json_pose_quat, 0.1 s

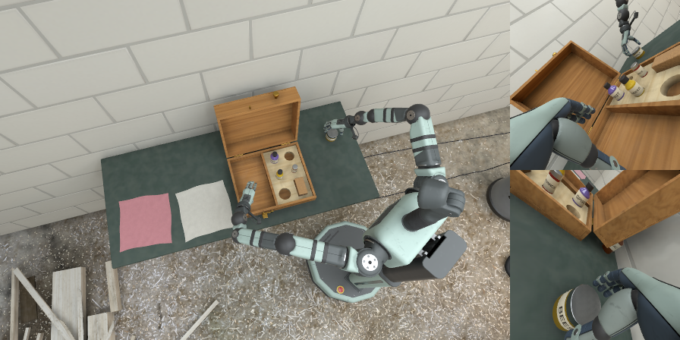R 571 -291 901, 1 1 -100, 86 51 1, 73, tips 13 -3 104, 18 82 105, 3 83 105, -10 81 102. L 618 278 974, 20 -35 -92, -47 79 -40, 81, tips 13 10 103, 18 -89 104, 3 -89 105, -11 -90 102. Base. Camera 276 567 2484, 26 -24 -94, -70 -71 -1
{"right": {"position": [0.571, -0.291, 0.901], "rotation": [0.001, 0.496, 0.868, 0.007], "gripper": 0.073, "thumb": [0.013, -0.003, 0.104], "index": [0.018, 0.082, 0.105], "middle": [0.003, 0.083, 0.105], "ring": [-0.010, 0.081, 0.102]}, "left": {"position": [0.618, 0.278, 0.974], "rotation": [0.053, -0.258, 0.944, -0.198], "gripper": 0.081, "thumb": [0.013, 0.010, 0.103], "index": [0.018, -0.089, 0.104], "middle": [0.003, -0.089, 0.105], "ring": [-0.011, -0.090, 0.102]}, "base": [0.000, 0.000, 0.000]}

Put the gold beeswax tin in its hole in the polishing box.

{"right": {"position": [0.572, -0.291, 0.886], "rotation": [0.002, 0.496, 0.868, 0.008], "gripper": 0.067, "thumb": [0.013, 0.003, 0.105], "index": [0.018, 0.079, 0.106], "middle": [0.003, 0.081, 0.105]}}
